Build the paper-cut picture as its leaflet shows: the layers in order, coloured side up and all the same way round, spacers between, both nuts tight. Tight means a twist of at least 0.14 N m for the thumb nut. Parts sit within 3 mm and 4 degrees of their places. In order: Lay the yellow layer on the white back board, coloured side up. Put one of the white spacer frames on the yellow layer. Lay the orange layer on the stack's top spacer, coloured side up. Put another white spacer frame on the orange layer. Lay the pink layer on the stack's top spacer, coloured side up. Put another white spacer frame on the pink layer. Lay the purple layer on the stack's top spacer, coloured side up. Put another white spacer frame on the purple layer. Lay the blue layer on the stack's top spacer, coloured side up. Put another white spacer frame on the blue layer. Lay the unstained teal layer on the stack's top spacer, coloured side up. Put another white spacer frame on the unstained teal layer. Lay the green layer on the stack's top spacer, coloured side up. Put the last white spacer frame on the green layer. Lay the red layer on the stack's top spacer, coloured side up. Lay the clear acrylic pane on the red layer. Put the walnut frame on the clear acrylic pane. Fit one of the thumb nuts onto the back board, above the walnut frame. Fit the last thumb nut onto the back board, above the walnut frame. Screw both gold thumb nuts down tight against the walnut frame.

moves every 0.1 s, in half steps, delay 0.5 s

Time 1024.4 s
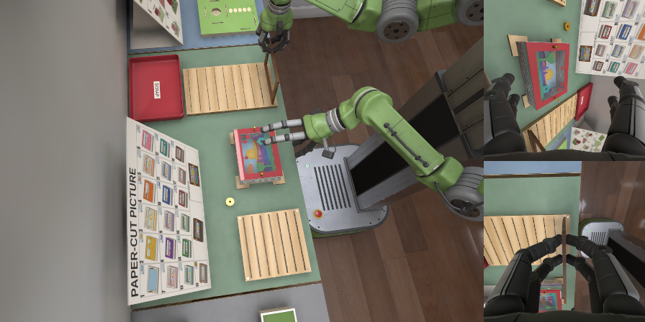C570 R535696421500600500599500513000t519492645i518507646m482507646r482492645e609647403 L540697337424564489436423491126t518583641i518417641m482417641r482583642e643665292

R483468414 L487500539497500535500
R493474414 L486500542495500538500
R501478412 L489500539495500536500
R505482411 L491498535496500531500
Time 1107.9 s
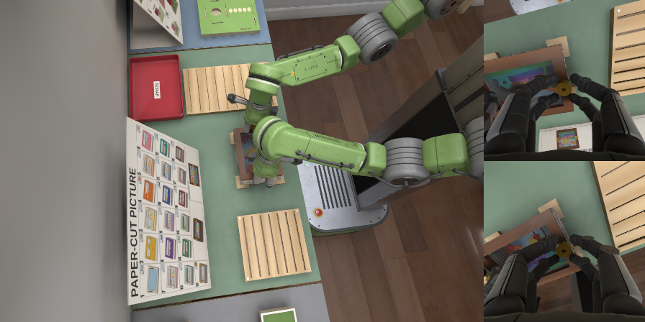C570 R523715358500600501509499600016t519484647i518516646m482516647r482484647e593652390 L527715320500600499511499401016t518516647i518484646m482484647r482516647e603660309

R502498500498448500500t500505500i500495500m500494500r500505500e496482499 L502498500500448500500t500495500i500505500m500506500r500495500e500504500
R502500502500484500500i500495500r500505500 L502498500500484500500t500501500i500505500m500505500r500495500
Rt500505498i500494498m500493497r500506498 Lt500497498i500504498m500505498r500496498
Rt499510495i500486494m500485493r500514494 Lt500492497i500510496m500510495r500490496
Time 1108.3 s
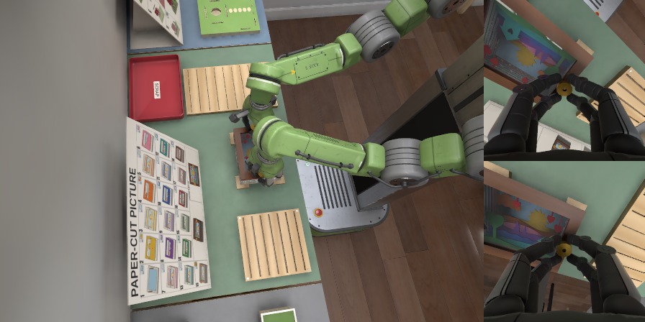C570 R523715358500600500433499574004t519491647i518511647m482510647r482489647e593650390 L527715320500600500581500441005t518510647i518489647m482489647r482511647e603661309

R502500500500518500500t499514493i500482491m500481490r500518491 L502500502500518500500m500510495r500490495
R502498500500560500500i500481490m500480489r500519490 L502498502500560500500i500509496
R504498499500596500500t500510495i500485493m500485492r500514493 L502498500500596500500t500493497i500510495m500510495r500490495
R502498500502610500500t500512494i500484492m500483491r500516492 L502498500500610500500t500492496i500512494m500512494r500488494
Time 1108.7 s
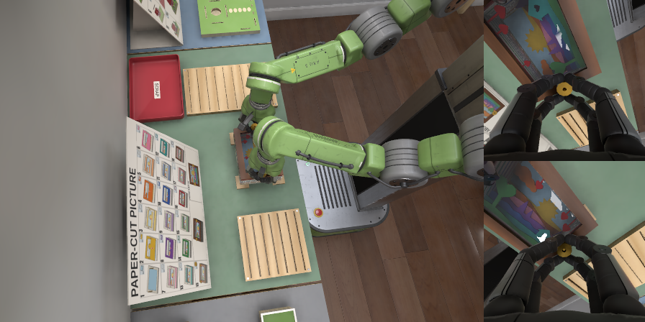C570 R522715358500600500417500556000t519494647i518508647m482506648r482492647e593648390 L527715320500600500592500462000t519508647i518493647m482494647r482507647e603662309

R502498502502612500500t500513494i500482491m500481490r500518491 L500498500500612500500t500491495i500514493m500514493r500486493
R502498502500612500500t500513494i500481490m500479489r500519490 L500498500500612500500t500490495i500516492m500516492r500484492
R502498500500612502500i500483491m500482490r500517491 L502498500500612500500t500489494i500518491m500517491r500482491
R502498500502612502500t499511495i500485493m500485492r500514493 L502498500500612500500t500488494i500520490m500519490r500481490
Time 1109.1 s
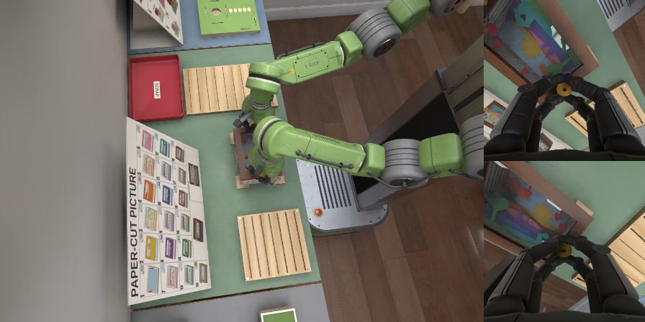C570 R523715358500600500445500584000t519496646i518506647m482505647r482494646e593649390 L527715320500600500571500429000t519505646i518493647m482495646r482507646e603662309

R502498500502612500500t499510495i500487494m500486493r500513494 L502498500500612500500
R502500500500612500500t499509495i500488494m500487493r500512494 L502498500500612500500
R500498502500612500500i500488494m500488494r500511494 L500498500500612500500
R502498502502612500500i500488494 L500498500500612500500
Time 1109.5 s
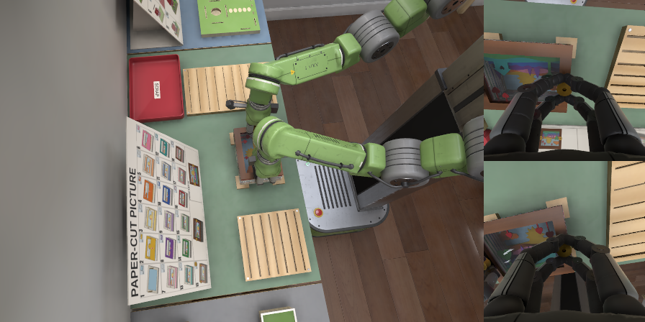C570 R523715358500600500515500599000t519497646i518504646m482503646r482496646e593651390 L527715320500600500506500400000t519504646i518493646m482495646r482506646e603661309

R502500502502612500500t500515492i500481490m500480489r500517490 L502498500500612500500
R500500500500612500500r500517491 L502498500498612500500
R500498502500612500500i500481490 L502498502498612500500
R502498502502612500500t499514493i500482491m500481490r500516492 L502498500500612500500
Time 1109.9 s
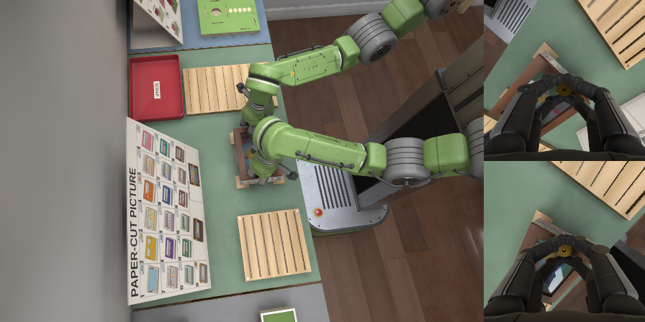C570 R523715358501600501588499547000t519496647i518504646m482503646r482496645e592653390 L527715320500600500423500436000t519504646i518493646m482496646r482506646e603660309

R502500502502612500500t499516492i500481490m500479488r500518491 L502498500502612500500
R502500502502612500500t499513493i500483491m500482490r500515492 L502498500500612500500
R502498502502612500500t500512494i500485492m500484491r500513493 L502498500500612500500t499490495i500518491m500517491r500482491
R502498502500612502500t500501497i500496496m500496496r500501498 L502498500500612500500t499500498i500506496m500504496r500494496
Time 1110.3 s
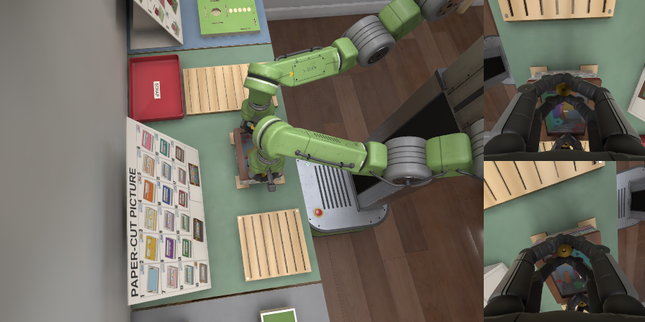C570 R523715358502600500597499476000t519495647i518505646m482504647r482496645e592655390 L527715320500600499400500503000t519504646i518493646m482496646r482506646e603659309

R502500502500578502500t500487499i500512499m500512499r500486501 L502498500500578500500t499514501i500490500m500488500r500510500
R502500502500494500500t499481500i500519501m500519500r500479502 L502498500500494500500t500520501i500482501m500480501r500518501
R502498500500422498500i500519502r500480502 L500498500500420500500i500482501m500476502r500522502
R502498500500392500500i500513501 L502500500500392500500m500486501r500513501
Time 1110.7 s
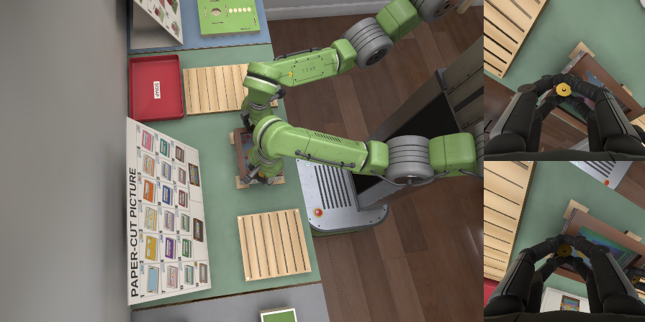C570 R523715358502600500539499408000t519495647i518505646m482505647r482497645e592657390 L527715320500600499443501582000t519504646i518493646m482496646r482506646e603657309

R500498500498388500500t500497500i500505500r500495500 L502500500500388502500m500495500r500505500
R502500500498388500500 L502498502500388502500
R502498500500388500500 L502498502500388500500
R502498500500388500500 L502498502500388500500
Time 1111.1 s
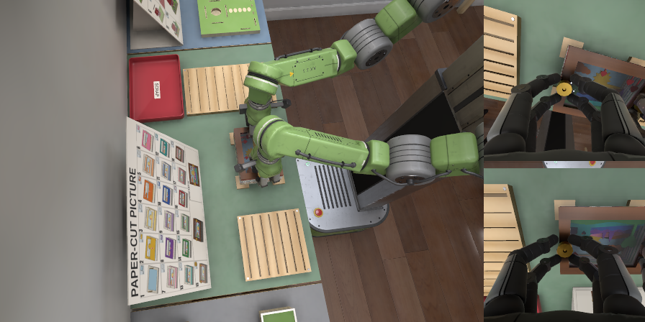C570 R523715358502600500533499406027t518478647i518520646m482521647r482480647e592657390 L527715320500600499447501585026t518522647i518480647m482480647r482521647e603656309

R502498502500388500500 L500498500500388500500
R502500502498388500500 L502500500500388500500
R502498502498404500500 L504500499498406500500
R499498506500448500500 L507498495498448500500
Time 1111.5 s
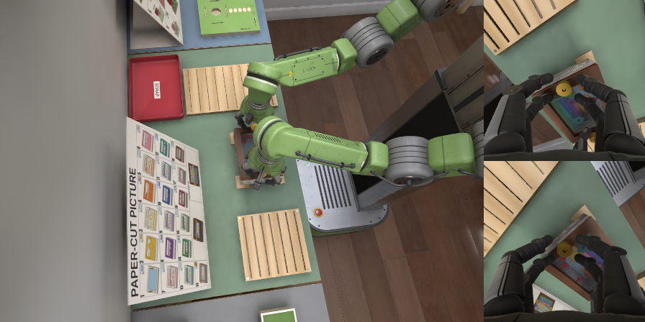C570 R523715358502600501592499461034t518475647i518525646m482525647r482475647e592656390 L527715320500600500402500518034t518525647i518475646m482474647r482526647e603658309

R496500511500484500500 L509498492500484500500
R493498516 L512498487
R495498517 L513498485
R496498513 L512500487
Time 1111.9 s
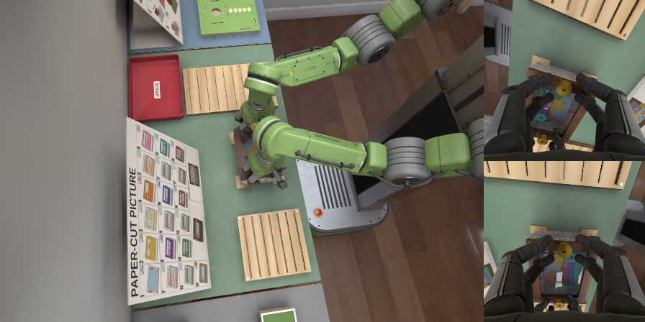C570 R522715358501600501592499538034t518475647i518525646m482525647r482475647e592654390 L527715320500600499417500444034t518525647i518475646m482474647r482526647e603659309

R497498507
L504498497
hold
hold
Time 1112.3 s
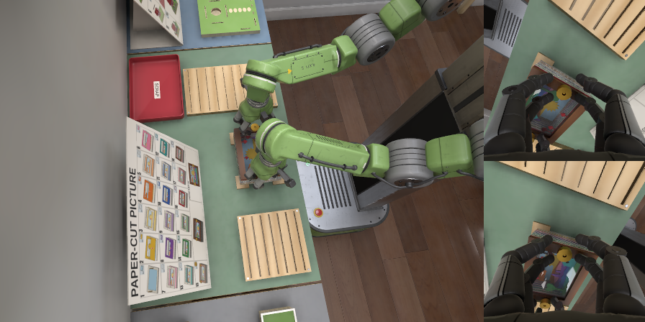C570 R521715361501600501589498545034t518475647i518525646m482525647r482475647e592654390 L529715318500600499422500438034t518525647i518475646m482474647r482526647e605660308

R502498502
L502500502
hold
R504500499t500505500i500496500m500495500r500504500 Lt500495500i500504500m500504500r500495500
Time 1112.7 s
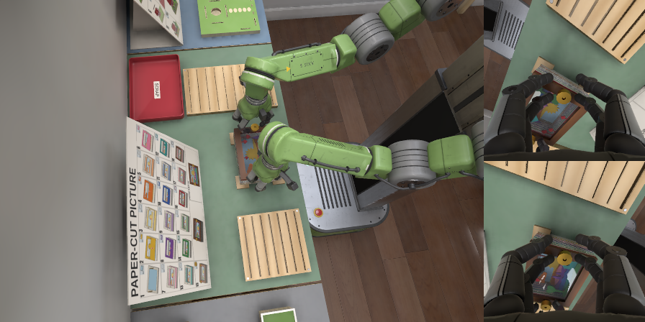C570 R520715362501600501590499544034t518475647i518525646m482525647r482475647e591654391 L530715316500600499421500438034t518525647i518475646m482474647r482526647e606660308

Rt500510500i500490500m500489500r500510500 Lt500489500i500510500m500510500r500489500
Rt500506500i500494500m500495499r500506500 Lt500492500i500511500m500512500r500488500
R502498502500502500500t500505498i500492498m500491497r500508498 L502498500500502500500t500496498i500506498m500506498r500494498
Rt500508496i500488495m500485494r500514494 Lt500493497i500511496m500512496r500488495
Rt500512495i500482492m500478491r500522491 Lt500488495i500516493m500519492r500480491
Rr500521491 Lt500488495i500516493m500521491r500479491
R502498500500502502500i500492497 L502498502500502500500t500493497i500510495
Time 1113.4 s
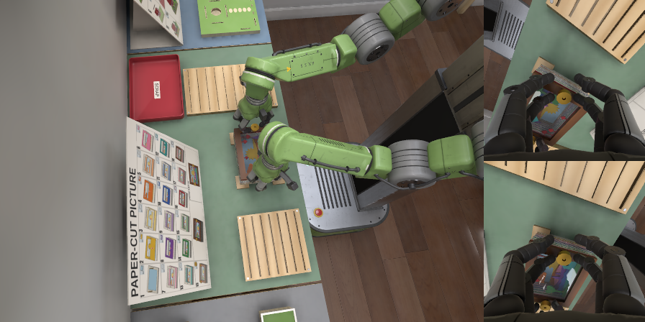C570 R521715362501600501590499544022t518482647i518520647m482519647r482480647e592654391 L530715316500600499421500438021t518518647i518481647m482480647r482519647e606660308

Ri500496499 Li500506497
R502498500500502500500 Lt500496498
R502498502500506500500 L502498500500506502500
R504498501500518500500i500496498 L500498498500518500500
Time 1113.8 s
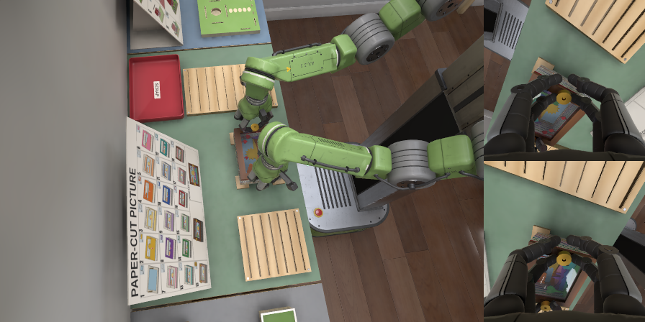C570 R521715362501600501590498544000t518492643i518505641m482517646r482481646e592654391 L530715316501600499421500439000t518508643i518495642m482482646r482517646e606660308

R506498501500528500500 L500498498500528500500
R507498503500530500500 L498498498500532500500
R507496503500532500500 L498498498500532500500
R506498501500532500500 L498496498500532500500
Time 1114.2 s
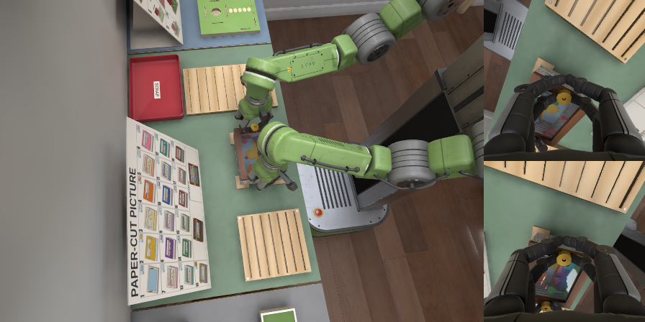C570 R521715362501600501590499543000t518492643i518504641m482517646r482481646e592654391 L530715316501600499421500439000t518507643i518495641m482483646r482517646e606660308

R506498501500528500500 L500498498500528500500
Rm500480491 L500498500
hold
hold
